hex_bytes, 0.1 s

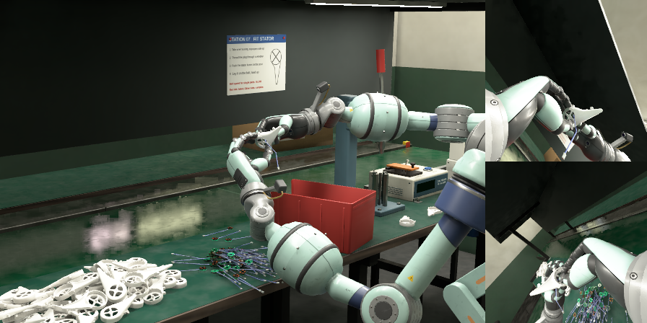R 52 269 1566, -36 25 -90, -92 8 39, 0, tips 17 39 123, 18 54 125, 7 45 63, -10 42 56. L 38 275 1543, 42 -38 82, 86 46 -22, 24, tips 13 -25 124, 23 -64 125, 6 -64 124, -11 -43 56. Camera 539, 0 20 98, 100 0 0

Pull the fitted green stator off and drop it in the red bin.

800800800800800800FFF800800800800800800800800800800800800800800800800800800E707F384C81C8097C28118017C081680780D819
